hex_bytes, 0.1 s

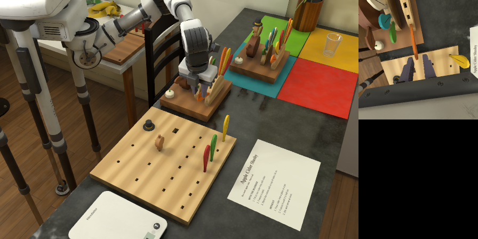R 78 684 870, 12 97 21, 88 0 -48, 22. Base. Camera 844, 1 68 73, 100 -2 0

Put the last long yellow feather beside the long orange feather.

7EF85A785805720806C36800800800
